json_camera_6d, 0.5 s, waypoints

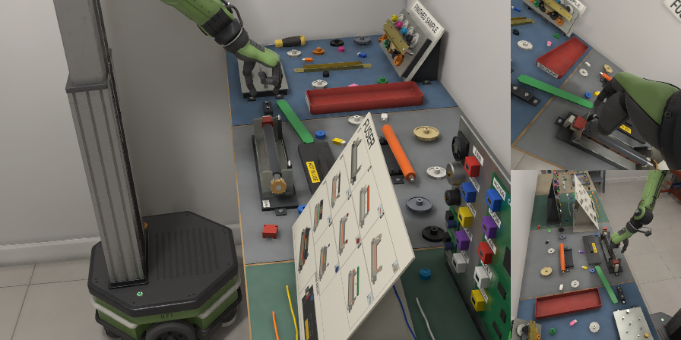R 23 -196 1616, 6 84 54, 100 -8 3, 23, tips 15 20 125, 15 73 126, 6 44 74, -10 40 66. Base. Camera 843, -6 -84 -53
{"arm": {"position": [0.023, -0.196, 1.616], "rotation": [-0.067, -0.532, 0.844, 0.996, -0.083, 0.027], "gripper": 0.023, "thumb": [0.015, 0.020, 0.125], "index": [0.015, 0.073, 0.126], "middle": [0.006, 0.044, 0.074], "ring": [-0.010, 0.040, 0.066]}, "base": [0.000, 0.000, 0.000]}

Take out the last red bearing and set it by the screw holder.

{"arm": {"position": [0.026, -0.148, 1.646], "rotation": [-0.071, -0.530, 0.845, 0.996, -0.087, 0.029], "gripper": 0.024, "thumb": [0.015, 0.020, 0.125], "index": [0.015, 0.074, 0.126], "middle": [0.007, 0.044, 0.073], "ring": [-0.010, 0.040, 0.067]}, "base": [0.000, 0.000, 0.000]}
